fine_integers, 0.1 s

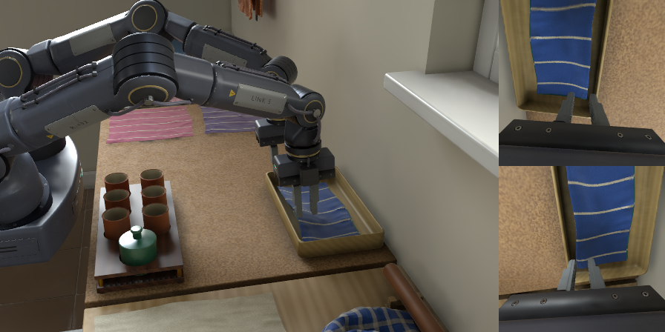R 639 -222 79, 7 0 -100, 100 0 7, 20. L 639 -38 79, 7 0 -100, -100 -1 -7, 25. Base. Camera 349 -1168 676, 16 88 -45, 98 -19 -1
63884,-22245,7872,21815,21864,766,2011,63872,-3834,7920,-21952,21796,-789,2538,0,0,0

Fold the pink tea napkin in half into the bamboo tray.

62943,-21137,9148,21989,22039,354,3011,62957,-2719,9168,-22140,22003,-410,3187,2,23,2
